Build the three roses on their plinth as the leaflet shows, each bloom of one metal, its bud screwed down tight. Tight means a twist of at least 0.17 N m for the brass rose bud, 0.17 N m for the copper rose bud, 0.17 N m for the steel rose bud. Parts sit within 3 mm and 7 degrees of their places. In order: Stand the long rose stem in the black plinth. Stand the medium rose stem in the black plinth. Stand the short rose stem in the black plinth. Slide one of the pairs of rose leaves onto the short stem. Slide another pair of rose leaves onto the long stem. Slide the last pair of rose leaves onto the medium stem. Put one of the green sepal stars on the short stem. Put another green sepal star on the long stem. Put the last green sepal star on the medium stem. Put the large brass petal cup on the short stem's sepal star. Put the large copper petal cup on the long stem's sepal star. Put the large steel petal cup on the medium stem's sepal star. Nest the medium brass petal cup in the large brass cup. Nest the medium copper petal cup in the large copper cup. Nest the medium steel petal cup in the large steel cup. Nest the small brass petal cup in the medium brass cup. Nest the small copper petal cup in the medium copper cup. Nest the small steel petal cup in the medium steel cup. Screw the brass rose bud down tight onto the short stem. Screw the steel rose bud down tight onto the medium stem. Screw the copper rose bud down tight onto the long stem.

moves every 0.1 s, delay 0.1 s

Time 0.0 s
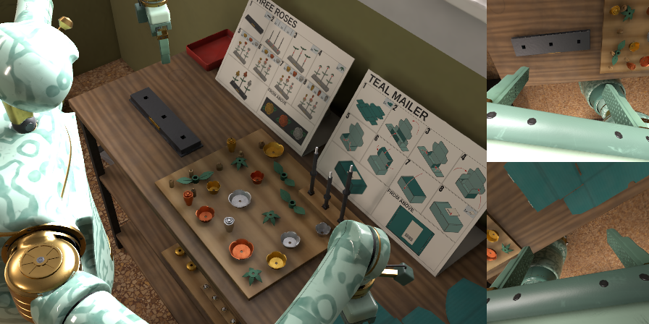C546 R544725373501600500529500404110e493683322 L450705543499600499531499405110e381667558

hold
B501496500
B504486500
B509473500
B513461499
L502499497 B516452499
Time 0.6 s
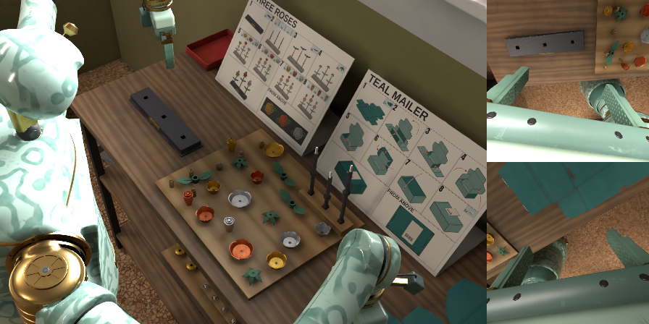C546 R548725366501600500529499404110e496683316 L454705537500600499530499405110e385667553

B517446499
R499499500 B518443500
R499499499 B518443500
B517447499
B515455499
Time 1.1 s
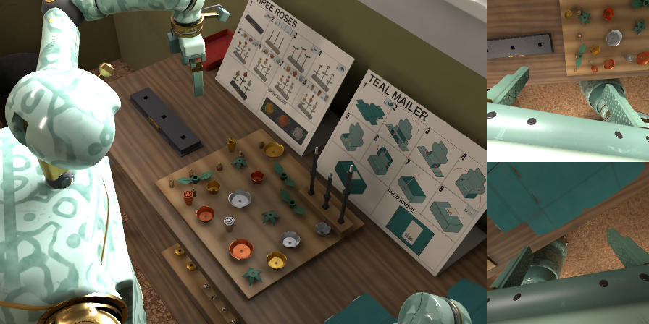C546 R566725340501600500529500404110e513683292 L473705511499600499530500405110e403667528

B511466499
B507479500
hold
hold
hold
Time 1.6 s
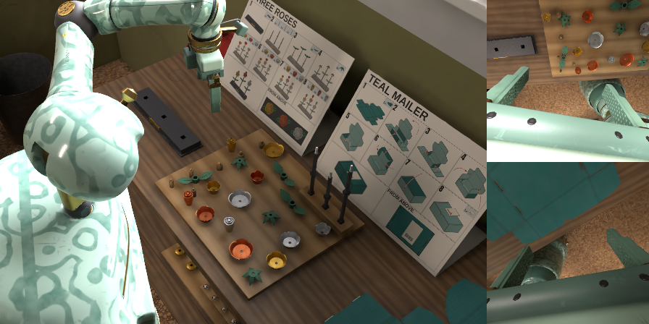C546 R574726329500600500529500404110e522683278 L481705500499600499530500405110e412667515

hold
hold
hold
hold
hold
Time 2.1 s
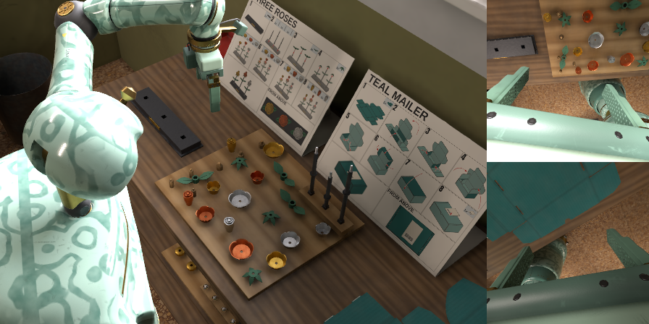C546 R574725330501600500529500404110e522683278 L481705500499600499530499405110e412667515

L503496502501499500500
L509491507504497500500
L517484512507494500500e517483498
L527477513509492499500e527480497
L538472511510491498500e538476494
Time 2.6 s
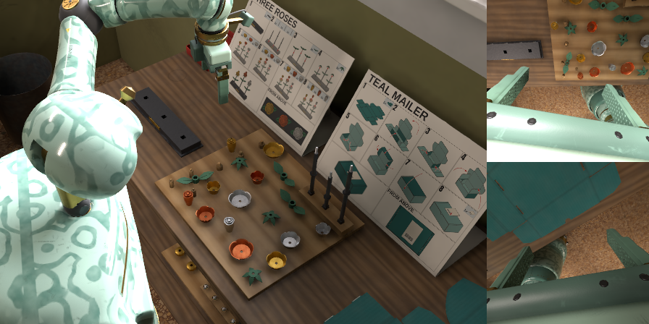C546 R574725330501600500529500404110e522683279 L486700504499600506536506407110e416662515

L549470504510491497500e547475490
L559473493508492496500e558481486
L567479480506493496500e566488481
L570489467502495495500e569498477
L567500456498496496500e566510474
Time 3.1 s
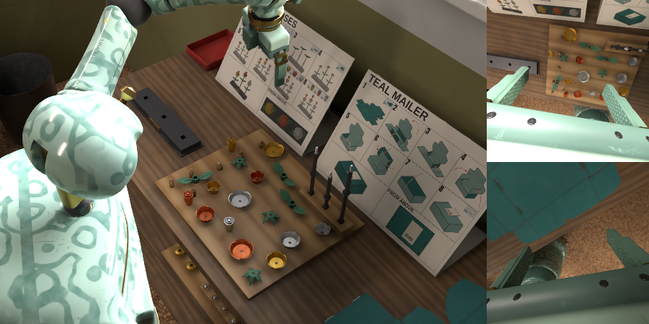C546 R574725330501600500529500404110e522683279 L516687501501598520550517415110e444651508

L559511450494496497500e563520472
L551519449491496498500e555525472
L540523451490497500500e543527473
L529523457490497501500e535527476
L519519467492497501500e524522482
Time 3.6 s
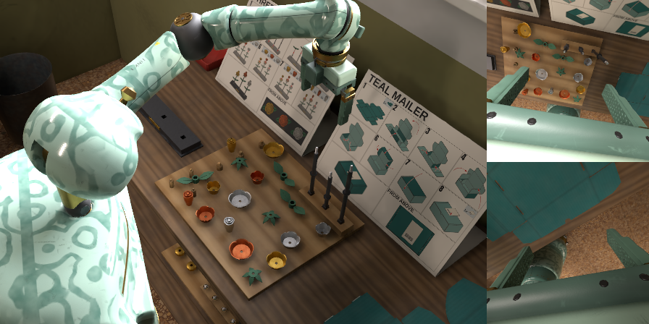C546 R574725330501600500529500404110e522683279 L544695475501600507556505417110e475661493

L510512480495498501500
L503504492
L500500498
hold
hold
hold
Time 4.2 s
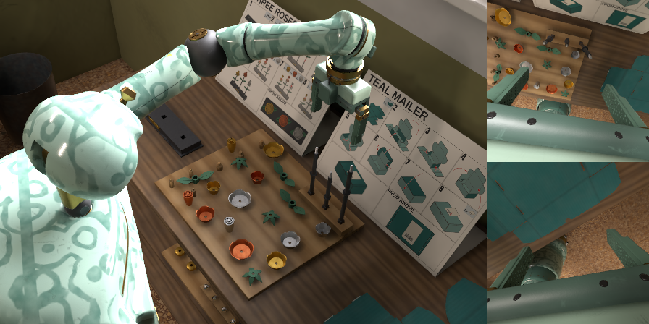C546 R574725330501600500529500404110e522683279 L548699468500600500558501419110e482666487

hold
L499499499
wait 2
L505507497499500500460
L512515494499500500460
L520524490500500500460
L523528488500500500462
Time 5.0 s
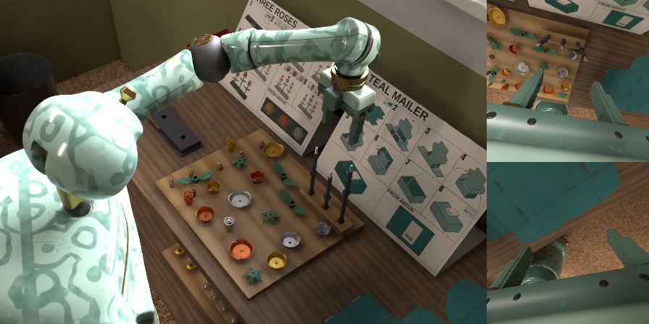C546 R574725330501600500529500404110e522683279 L552704466500600500558500419056e484668485

L519524489
L514517493
L507509497
hold
hold
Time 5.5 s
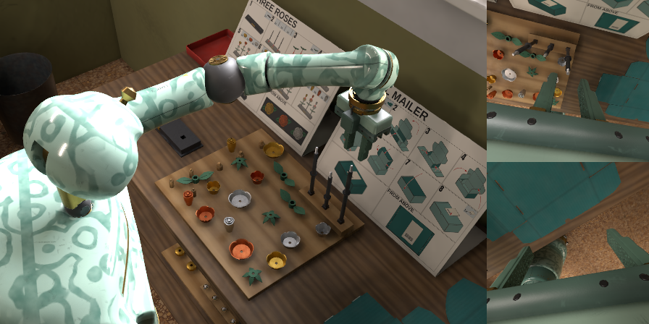C546 R574725330501600500529500404110e522683279 L559714462499600499558500419032e491675476

hold
L499509499
L498520497
L498527498
L498529499
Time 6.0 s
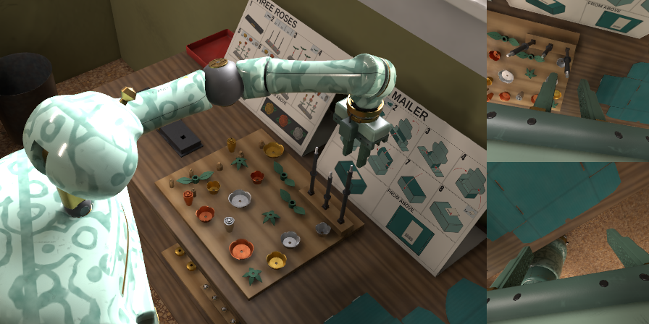C546 R574725330500600500529500404110e522683279 L559719461500600500558500419032e490677477

L498528499
L499526499
L500520500
L500514500500500499500
L499506500
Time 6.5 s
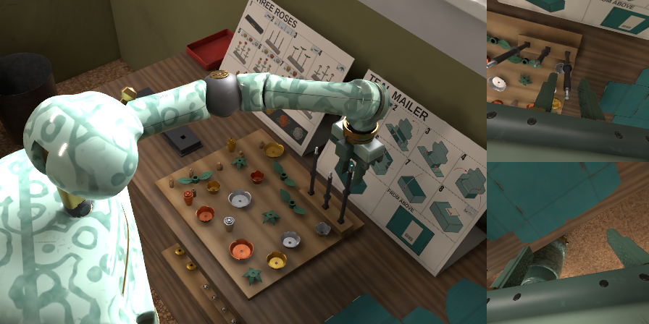C546 R574725330500600500529500404110e522683279 L559733461500600500558500419032e489686479

hold
hold
hold
L500499500500500500468
hold
L499500500
